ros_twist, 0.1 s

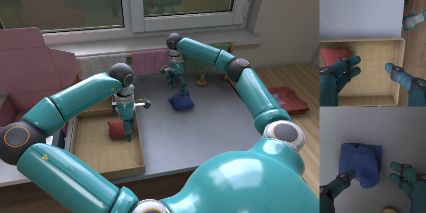R 642 -233 74, -14 -2 -99, 99 0 -14, 65, tips 0 -42 146, 12 40 147, -12 40 147. L 452 114 138, 0 0 -100, -90 43 0, 45, tips 0 31 146, 12 -30 147, -12 -30 147. Base. Camera -66 301 721, 64 -39 -65, -52 -85 0

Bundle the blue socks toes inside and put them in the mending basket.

right_twist: {linear: {x: -0.024, y: 0.000, z: 0.010}, angular: {x: -0.01, y: -0.12, z: -0.06}}
right_gripper: {position: 0.099}
right_thumb: {thumb_x: 0.000, thumb_y: 0.000, thumb_z: 0.000}
right_index: {index_x: 0.000, index_y: 0.000, index_z: 0.000}
right_middle: {middle_x: 0.000, middle_y: 0.000, middle_z: 0.000}
left_twist: {linear: {x: 0.000, y: 0.000, z: 0.000}, angular: {x: 0.00, y: 0.00, z: 0.00}}
left_gripper: {position: 0.045}
left_thumb: {thumb_x: 0.000, thumb_y: 0.000, thumb_z: 0.000}
left_index: {index_x: 0.000, index_y: 0.000, index_z: 0.000}
left_middle: {middle_x: 0.000, middle_y: 0.000, middle_z: 0.000}
cmd_vel: {linear: {x: 0.000, y: 0.000}, angular: {z: 0.00}}
